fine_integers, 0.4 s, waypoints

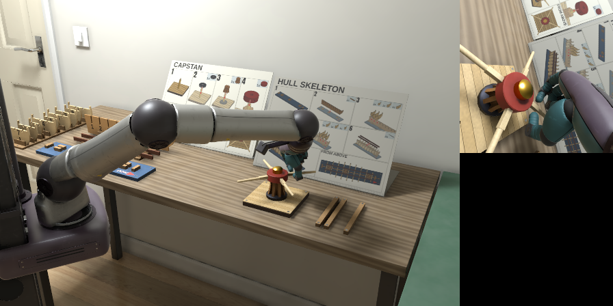R 654 -129 871, 27 2 -96, 20 98 8, 10, tips 17 28 108, 18 61 108, 7 44 68, -10 41 61, -22 40 55. Base. Camera 4 -1102 1439, 39 83 -40, 91 -42 -1
65393,-12948,87101,2992,28556,747,993,1696,2753,10767,1797,6093,10783,669,4399,6831,-1035,4106,6101,-2157,4043,5474,0,0,0

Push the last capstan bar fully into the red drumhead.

65783,-13093,89476,2993,28553,747,860,1697,2992,10664,1770,6433,10755,669,4383,7361,-1034,4021,6466,-2168,4039,5766,3,-13,1
